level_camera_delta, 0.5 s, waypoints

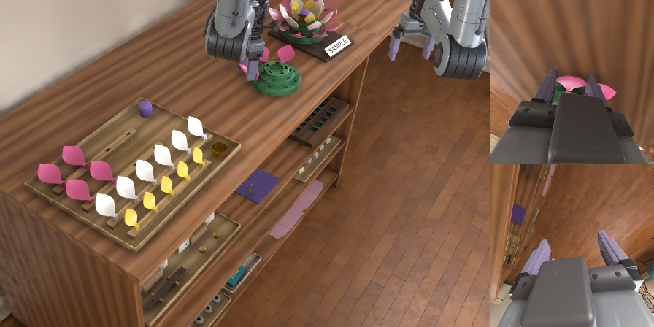R 536 895 1447, 0 100 0, 99 0 14, 94. L 65 1005 1480, -5 100 -3, -42 0 91, 56. Base. Camera 1071, 4 69 73, 100 -6 0

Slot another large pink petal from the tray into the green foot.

R500500500 L501506500500499500491 B500500500
